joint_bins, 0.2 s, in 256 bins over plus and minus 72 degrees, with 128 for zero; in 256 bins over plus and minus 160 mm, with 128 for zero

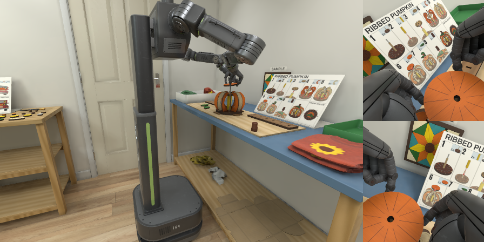R joints 53 39 -77 118 28 -72 96, 476 -46 1005, -2 37 -93, 98 -15 -8, 22, tips 12 16 104, 13 64 106, 5 37 62, -8 33 55, -18 33 50. L joints 69 39 -89 101 66 -45 44, 506 38 1006, -24 -26 -94, -87 48 9, 21, tips 12 -17 104, 13 -64 105, 5 -36 63, -9 -34 55, -18 -33 50. Torso joints 860. Base. Camera -242 -980 1088, 34 90 -28, 94 -35 -1

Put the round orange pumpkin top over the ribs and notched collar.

127 128 128 127 127 129 128 20 128 128 128 128 126 127 128 128 128 128 128 128 128 128 128 127 128 128 127 127 129 128 57 128 128 128 128 128 128 128 128 128 128 128 128 128 128 128 128 128 128 128
